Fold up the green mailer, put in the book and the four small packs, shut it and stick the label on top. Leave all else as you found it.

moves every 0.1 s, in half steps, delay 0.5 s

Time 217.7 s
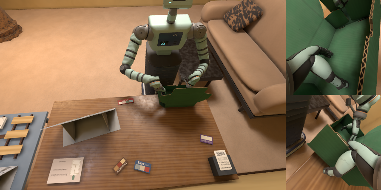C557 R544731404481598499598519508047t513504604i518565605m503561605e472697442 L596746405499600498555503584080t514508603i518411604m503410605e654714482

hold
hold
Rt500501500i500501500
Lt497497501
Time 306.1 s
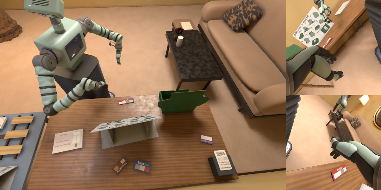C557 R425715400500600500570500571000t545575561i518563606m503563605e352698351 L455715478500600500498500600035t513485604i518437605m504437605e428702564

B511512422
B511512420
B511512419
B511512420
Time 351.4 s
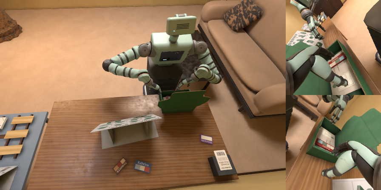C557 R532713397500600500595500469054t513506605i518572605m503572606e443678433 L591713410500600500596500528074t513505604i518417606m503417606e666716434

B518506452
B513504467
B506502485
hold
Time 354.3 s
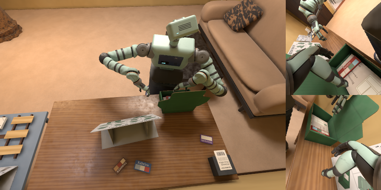C557 R511713395500600500585500447054t513506605i518572605m503572606e434678451 L584700395499600499600501507080t513508603i518413605m504413605e665702398

L572436512501492498500e548444548
L576450492503488499500
L578470468501482498500e540472558
L571496443501478498500e528492545
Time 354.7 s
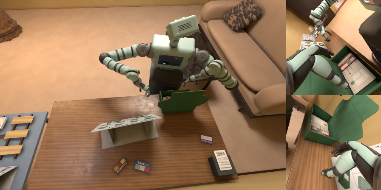C557 R511713395500600500585500447054t513506605i518572605m503572606e434678451 L599685399499600499599501511080t513509604i518412605m504412605e679688405

L560520426501476498500
L550532418499474497500
L546534417499474497500
L546536419499474497500e489526489
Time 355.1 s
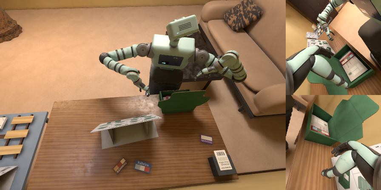C557 R511713395500600500585500447054t513506605i518572605m503572606e434678451 L618671398499600499598501521080t513509604i518412605m504412605e689681417

L546538419498474499500e483530483
L546536419498474499500e482526480
L546538419497474497500e479524475
L546538419497474497500e476524472
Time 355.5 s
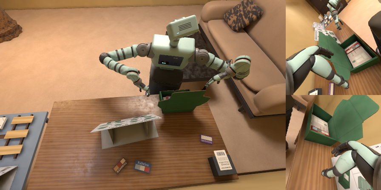C557 R511713395500600500585500447054t513506605i518572605m503572606e434678451 L630677380499600500592501539080t513509604i518412605m504412605e690686420

L544536416498474499500e472522468
L544536418498474499500e467520464
L546536419497474497500e463518462
L546538419497474497500e460514459
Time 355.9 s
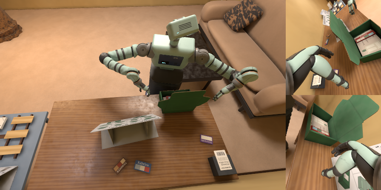C557 R511713395500600500585500447054t513506605i518572605m503572606e434678451 L640685361499600500583500556080t513509604i518412605m504412605e686693417

L544538418497474497500e457510456
L544536418496474499500e455504455
L542536417498474499500e453496454
L537540418499472497500
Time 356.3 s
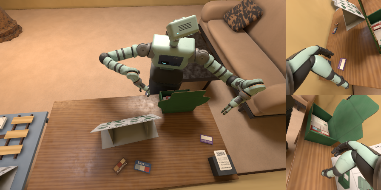C557 R511713395500600500585500447054t513506605i518572605m503572606e434678451 L649691345499600501572500569080t513509604i518412605m504412605e680698410

L525548424497470497500
L487556444497472497500
L451562466497474497500
L427558490497480497500
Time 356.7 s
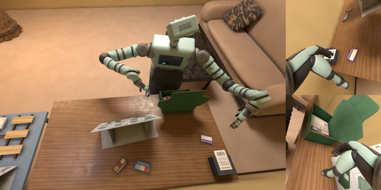C557 R511713395500600500585500447054t513506605i518572605m503572606e434678451 L659699326499600500558500582080t513509604i518412605m504412605e670699400

L416554507496484499500
L413552514498486499500
L411550514500488500500e461546507
L413550514500488500500e457542505
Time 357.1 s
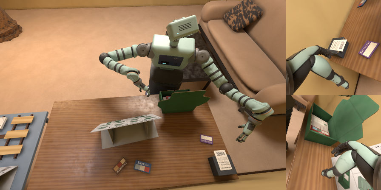C557 R511713395500600500585500447054t513506605i518572605m503572606e434678451 L660710311499600501540499592080t513509604i518412605m504412605e663702396

L418548514500488500500
L450530509
hold
L501502503499500502500
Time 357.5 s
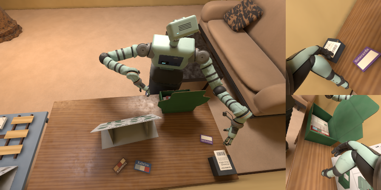C557 R511713395500600500585500447054t513506605i518572605m503572606e434678451 L641722312501600500528500596080t513509604i518412605m504412605e656714399

hold
L501504503
L499526502
L499548502500502500500
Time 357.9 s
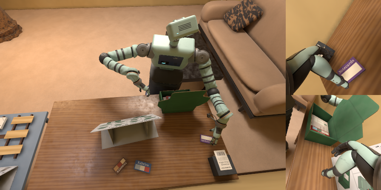C557 R511713395500600500585500447054t513506605i518572605m503572606e434678451 L627730314501600500521500598080t513509604i518412605m504412605e651719400

L500554504
L501550503
L501546503
L499540502
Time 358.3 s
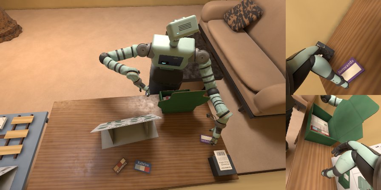C557 R511713395500600500585500447054t513506605i518572605m503572606e434678451 L627732314500600499521501598080t513509604i518412605m504412605e651720401

L499526502
hold
hold
Lm499500501
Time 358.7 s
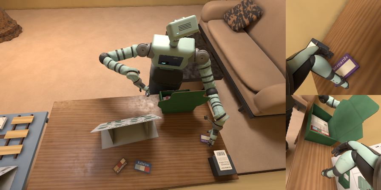C557 R511713395500600500585500447054t513506605i518572605m503572606e434678451 L628743314500600500522500598080t513509604i518412605m504412605e651724404

Lt500495501i500504501m499504501
Lt500490501i500510501m499510501
Lt500487500i500513500m500512500
Lt500489500i500511500m500512500
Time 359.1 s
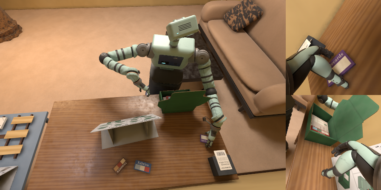C557 R511713395500600500585500447054t513506605i518572605m503572606e434678451 L627746314500600499522501598080t513509604i518412605m504412605e651725405

Lt500490500i500510500m500512500
Lt500488500i500506500m500512500
Lt500498500i500499500m500507500
Lt501482499i499509500m500501500
Lt502466493i499520497m500506499
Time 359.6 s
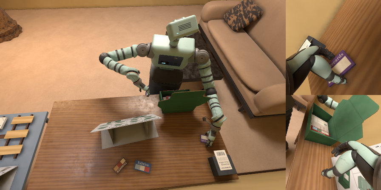C557 R511713395500600500585500447054t513506605i518572605m503572606e434678451 L627746314500600499522501598059t513497605i518426605m503423605e651725405

Lt504454486i499529494m500511498
Lm500513498
Li499531493m501515497
hold
Lt504457485
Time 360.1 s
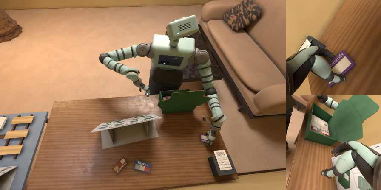C557 R511713395500600500585500447054t513506605i518572605m503572606e434678451 L627746314500600499522501598052t513493605i518428606m503427605e651725405

hold
L501500503
L501472503
L502440501
L501426503
L499430502t503458486i500530493m500515497
L499458502
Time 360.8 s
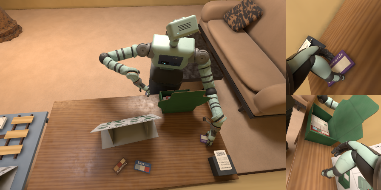C557 R511713395500600500585500447054t513506605i518572605m503572606e434678451 L627746314500600499522501598051t513492605i517428606m504427605e651725405

hold
Lt503459487i500529493m500514497
L502502501
L506500507
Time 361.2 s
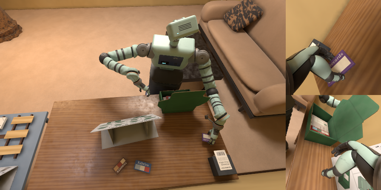C557 R511713395500600500585500447054t513506605i518572605m503572606e434678451 L627732314500600499522501598051t513492604i517428606m503428605e652720401

L527494536500506500500t504460488i500527494
L553488565500512500500t504461489m501513498
L565482576500512500500i499527495e553510548
L567482579502514501500t504462489i499526495m500513498e552506550
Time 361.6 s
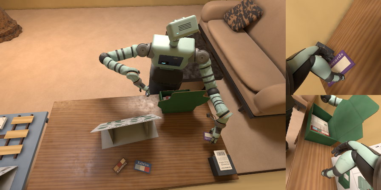C557 R511713395500600500585500447054t513506605i518572605m503572606e434678451 L627730314500600500522500598051t512492604i518428605m503428605e652719400

L562486579502516501500
R499502502 L556490583503516499500
L545492590503520499500
L532496596502524501500e545502568
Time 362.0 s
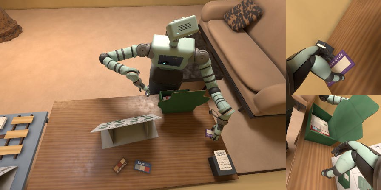C557 R511713395500600500585500447054t513506605i518572605m503572606e434678451 L635728323500600499527501596051t512492604i519429605m504427605e661722409

L522502600502526501500e535506571
L513506601502528501500e532502574
L504508602502530501500e529498575
L495510603503532499500e523498575
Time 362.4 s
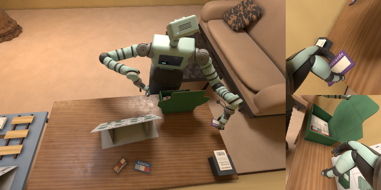C557 R511713395500600500585500447054t513506605i518572605m503572606e434678451 L648725341501600499539501592051t512492604i519428605m503427605e673723424

L485512601503532499500e516500570
L476514598502534501500e511500568
L470518598504536501500e506498569
L471516589504534501500e503496561
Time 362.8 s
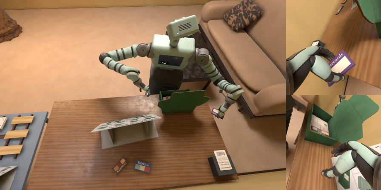C557 R511713395500600500585500447054t513506605i518572605m503572606e434678451 L652725363500600498556501583051t512492604i519428605m503427605e679725442

L481510555502522501500
L493506519
L499504504
hold
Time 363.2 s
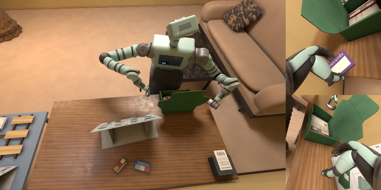C557 R511713395500600500585500447054t513506605i518572605m503572606e434678451 L647728388501600499577501563051t512492604i519428605m503427605e680727459

hold
Lt505462490i498526495
hold
hold
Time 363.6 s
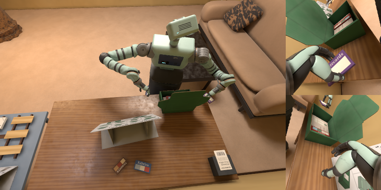C557 R511713395500600500585500447054t513506605i518572605m503572606e434678451 L645729395500600499583500556051t512492604i519428605m503427605e679727464

L499502502
hold
hold
R499498502 L499496504e515480501
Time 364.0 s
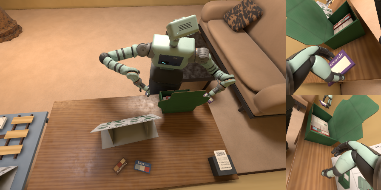C557 R511713395500600500585500447054t513506605i518572605m503572606e434678451 L645729395500600499583500556051t513492605i518428605m503428605e680727464

R501488503e502478501 L499486504t501461489e536446513
R500474504498500499500e503462503 L501474503e547418518
R500462504e504454506 L503464503497500501500e545404517
R500454504e507448505 L500454504e542396514
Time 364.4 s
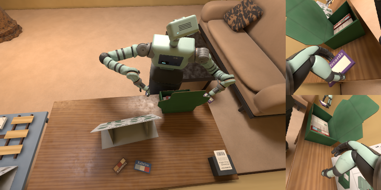C557 R511713395500600500585500447054t513506605i518572605m503572606e434678451 L645729395500600499583500556051t515492605i517428605m503428605e680727464

R499450504e507446505 L499450502e538396506
R499456502e507452505 L499458502e527412502
R500464500e507458503 L499464502e518426503
R500464500e507456505 L500462500e515430501
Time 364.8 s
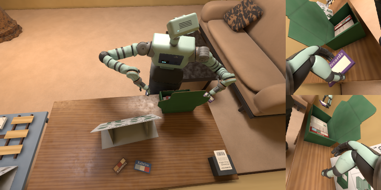C557 R511708395500600500585500447054t513506605i518572605m503572606e435671452 L645724395500600499583500556051t514492605i517428605m503428605e688712468

R499460502e507452505 L500458500e517424500
R499460502e507454505 L499460502e515424499
R499460502e507454505 L499460504e515426499
R499462502e505454504 L501462503e513428499
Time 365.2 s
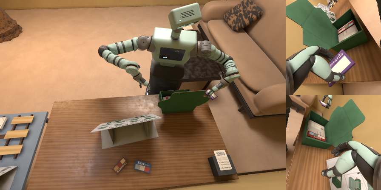C557 R512696395500600500585500447054t513506605i518572605m503572606e436661454 L645712395500600499583501556051t514492605i517428605m503428605e694692470

R499466502e506458502 L502466501e511434498
R499468502e506460502 L500466500e510436497
R499466502e506458502 L499466502t501461489i500527495e510432497
R497466501e506456502 L499464502500500500500e510428495
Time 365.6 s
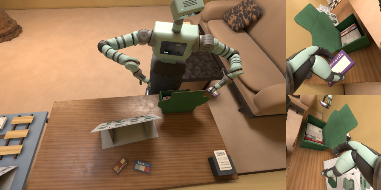C557 R512687395500600500585500447054t513506605i518572605m503572606e437651455 L645703395500600499583501556051t514492605i517428605m503428605e697676470

R499470502e506458502 L499466502e510428495
R499478502e506464502 L499476502e508434497
R500488500e504474500 L499488502e506448496
R499498502502500501500e503488499 Le504468495
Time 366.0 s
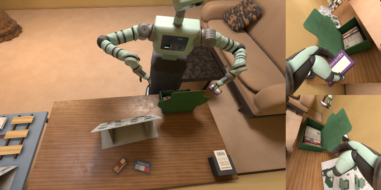C557 R512680395500600500585500447054t513506605i518572605m503572606e438642456 L645695395500600499583501556051t514492605i517428605m503428605e699662470

L499502502500500500500
hold
R499500502
hold
